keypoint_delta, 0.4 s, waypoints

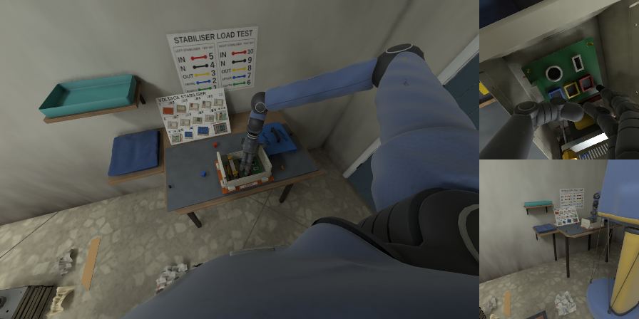R 34 745 550, -16 98 -13, -16 -15 -98, 27, tips 0 22 139, 15 85 176, -15 57 178. Base. Head -17 53. Camera 1590, 0 80 60, 100 0 0

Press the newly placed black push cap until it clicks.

R500501495499498492504505522t500500503i500482504m500499500 B500500500 E500500
